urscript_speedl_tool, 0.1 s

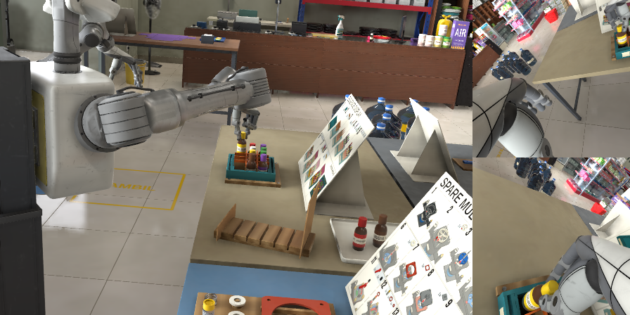R 64 535 1831, 0 100 -1, 73 1 69, 7, tips 16 34 134, 17 65 135, 7 49 68, -11 47 60. L -378 409 1942, 0 100 0, -79 0 -61, 104, tips 9 10 133, 25 -112 135, 7 -113 135, -11 -113 131. Base. Camera 655, 2 32 95, 100 -7 0

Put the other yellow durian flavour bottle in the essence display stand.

speedl(in_tool([-0.004, 0.002, 0.092, 0.00, 0.00, 0.00]), a=5) # right
rq_move(255) # right
set_thumb([0.000, 0.000, 0.000]) # right
set_index([0.000, 0.000, 0.000]) # right
set_middle([0.000, 0.000, 0.000]) # right
set_ring([0.000, 0.000, 0.000]) # right
speedl(in_tool([0.000, 0.000, 0.000, 0.00, 0.00, 0.00]), a=5) # left
rq_move(0) # left
set_thumb([0.000, 0.000, 0.000]) # left
set_index([0.000, 0.000, 0.000]) # left
set_middle([0.000, 0.000, 0.000]) # left
set_ring([0.000, 0.000, 0.000]) # left
set_base([0.000, 0.000, 0.00])
